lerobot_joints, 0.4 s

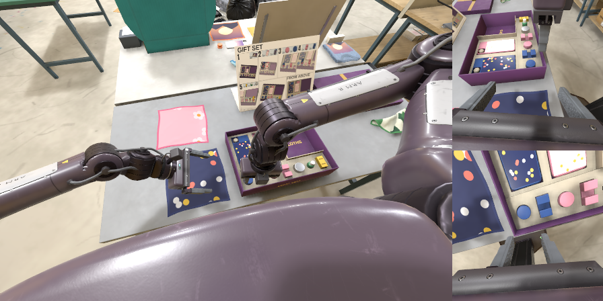R joints 95 48 -113 138 -74 -12 9, 291 -160 146, 0 1 -100, -20 -98 -1, 47. L joints 64 56 -94 122 -33 6 43, 346 -6 163, -5 -79 -62, -98 15 -11, 110. Torso joints 818. Base. Head -14 60. Camera 120 -16 692, 48 -12 -87, -24 -97 0
{"right_j1.pos": 95.1, "right_j2.pos": 48.2, "right_j3.pos": -113.3, "right_j4.pos": 137.5, "right_j5.pos": -73.6, "right_j6.pos": -12.2, "right_j7.pos": 8.7, "right_grip.pos": 43, "left_j1.pos": 64.2, "left_j2.pos": 56.2, "left_j3.pos": -93.7, "left_j4.pos": 121.5, "left_j5.pos": -32.5, "left_j6.pos": 6.2, "left_j7.pos": 43.0, "left_grip.pos": 100, "t1.pos": 818.2, "forward.pos": 0.0, "left.pos": 0.0, "turn_left.pos": 0.0, "pan.pos": -14.1, "tilt.pos": 60.0}

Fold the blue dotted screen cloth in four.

{"right_j1.pos": 95.1, "right_j2.pos": 48.2, "right_j3.pos": -113.2, "right_j4.pos": 137.6, "right_j5.pos": -73.7, "right_j6.pos": -12.1, "right_j7.pos": 8.7, "right_grip.pos": 43, "left_j1.pos": 78.8, "left_j2.pos": 51.7, "left_j3.pos": -103.8, "left_j4.pos": 126.9, "left_j5.pos": -44.3, "left_j6.pos": 1.4, "left_j7.pos": 58.7, "left_grip.pos": 100, "t1.pos": 817.8, "forward.pos": 0.0, "left.pos": 0.0, "turn_left.pos": 0.0, "pan.pos": -14.1, "tilt.pos": 60.0}
